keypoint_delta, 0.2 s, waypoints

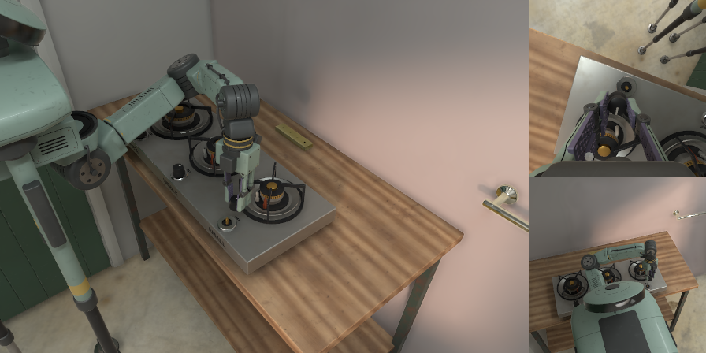R -59 691 729, -5 99 -9, -85 0 52, 29. Base. Camera 840, 1 65 76, 100 -1 0

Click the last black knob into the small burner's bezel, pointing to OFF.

R482512497486500503510500501
